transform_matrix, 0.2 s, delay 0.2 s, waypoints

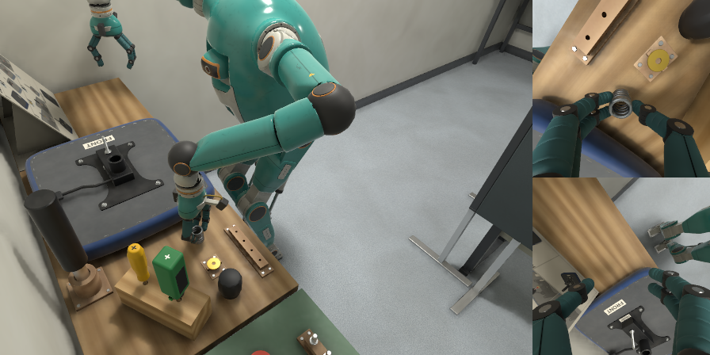R 417 -188 990, 0 -1 -100, -89 46 0, 75, tips 0 -47 145, 12 46 147, -12 46 146. L 393 428 814, 0 0 -100, 67 74 0, 23, tips 0 22 145, 12 -19 146, -12 -19 147. Base. Camera 535 989 1523, -37 -63 -68, -88 48 4
right matrix: -0.461 -0.887 -0.001 0.417 -0.887 0.461 -0.008 -0.188 0.007 -0.003 -1.000 0.990; gripper: 0.075; thumb: 0.000 -0.047 0.145; index: 0.012 0.046 0.147; middle: -0.012 0.046 0.146
left matrix: -0.742 0.671 0.000 0.393 0.671 0.742 -0.004 0.428 -0.002 -0.003 -1.000 0.814; gripper: 0.023; thumb: 0.000 0.022 0.145; index: 0.012 -0.019 0.146; middle: -0.012 -0.019 0.147
base: 0.000 0.000 0.000

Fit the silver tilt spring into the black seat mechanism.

right matrix: -0.455 -0.890 -0.002 0.417 -0.890 0.455 -0.008 -0.188 0.008 -0.002 -1.000 0.990; thumb: 0.000 -0.047 0.146
left matrix: -0.742 0.671 0.006 0.410 0.671 0.742 0.003 0.386 -0.002 0.006 -1.000 0.864; gripper: 0.009; thumb: 0.000 0.009 0.141; index: 0.012 -0.009 0.143; middle: -0.012 -0.008 0.144
base: 0.000 0.001 0.000
